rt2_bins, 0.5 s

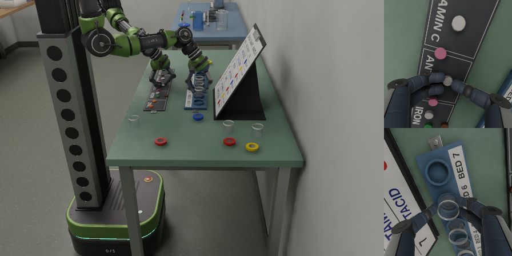R 456 -51 49, 0 0 -100, -98 21 0, 32, tips 0 -26 146, 12 23 146, -12 24 147. L 280 84 9, 6 1 -100, 98 20 6, 10, tips 0 14 129, 12 -13 130, -12 -14 130. Base. Camera 500 -1462 655, -5 87 -49, 100 4 -2

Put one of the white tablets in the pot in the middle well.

0 130 98 156 128 128 121 166 128 123 128 128 133 128 128 134 128 128 128 128 128 128 128 249 128 125 127 128 130 128 128 130 128 128 128 128
